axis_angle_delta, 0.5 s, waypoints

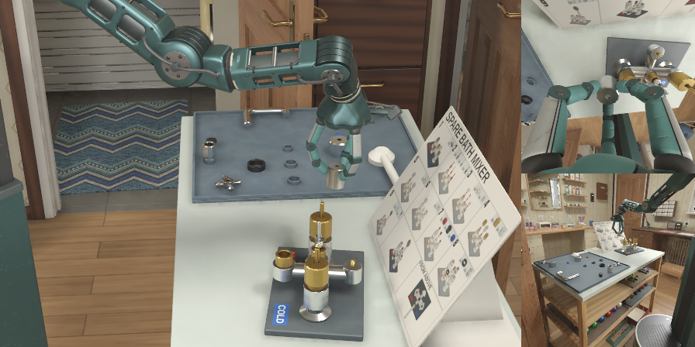R 399 -443 195, -8 3 -100, -98 -18 8, 29, tips 0 -23 152, 19 11 152, -21 12 152. Base. Camera -717 -1299 956, 64 60 -48, 68 -73 -1

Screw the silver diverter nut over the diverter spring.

position: -12.1 -5.9 1.1; rotation: -0.18 -0.69 0.70 6.8; gripper: 1.4; thumb: 0.0 0.9 -0.4; index: -1.2 -0.7 -0.6; middle: 1.1 -0.6 -0.5
base: 0.0 0.0 0.0
